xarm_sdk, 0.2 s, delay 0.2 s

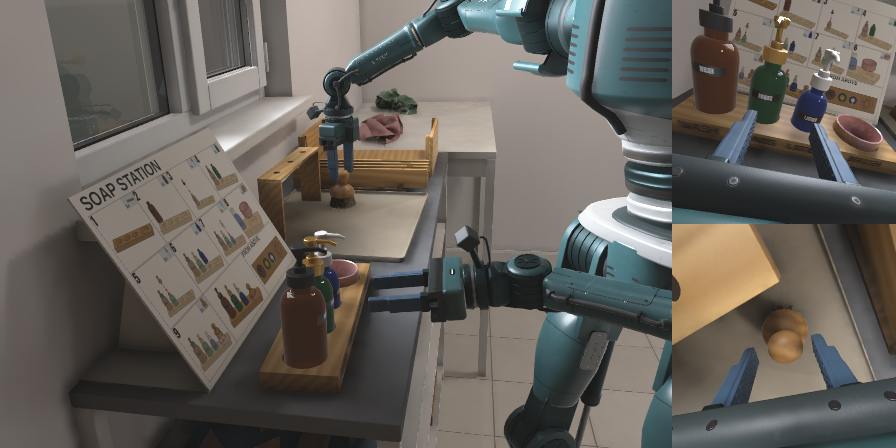R 265 -664 930, -1 -1 -100, -77 -63 1, 59. L 430 -78 912, 86 -50 -12, -50 -86 2, 58. Base. Camera 749 650 1315, -31 -88 -35, -94 35 -5
right.set_servo_cartesian([265.0, -664.1, 930.5, 179.5, -0.1, -50.7])
right.set_gripper_position(457)
left.set_servo_cartesian([430.0, -77.5, 911.7, 172.9, -82.8, -23.1])
left.set_gripper_position(451)
base.move(0.0, 0.0, 0.0)

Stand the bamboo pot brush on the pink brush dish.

right.set_servo_cartesian([264.9, -664.2, 914.2, 179.5, -0.2, -50.7])
right.set_gripper_position(434)
left.set_servo_cartesian([429.9, -77.8, 911.5, 172.9, -82.8, -23.1])
